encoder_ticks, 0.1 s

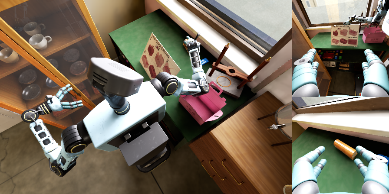R joints -26 45 44 92 30 -48 137, 390 -736 197, 55 -59 -59, -83 -48 -30, 74, tips 19 -45 131, 19 45 131, -19 45 131, -19 -45 131. L joints -8 40 27 128 -64 88 -146, 358 201 364, 16 -93 -32, -99 -13 -11, 112, tips 19 66 131, 19 -66 131, -19 -66 131, -19 66 131. Torso joints 866. Base. Camera -196 -9 1065, 40 -17 -90, -53 -84 -8
1751,2560,2548,3098,2385,1505,3609,74,19,-45,131,19,45,131,-19,45,131,-19,-45,131,1959,2499,2360,3501,1320,3048,383,112,19,66,131,19,-66,131,-19,-66,131,-19,66,131,866,0,0,2048

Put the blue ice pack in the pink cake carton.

1791,2574,2512,3006,2336,1444,3669,74,19,-45,131,19,45,131,-19,45,131,-19,-45,131,1959,2500,2360,3501,1320,3048,383,112,19,66,131,19,-66,131,-19,-66,131,-19,66,131,865,0,0,2048
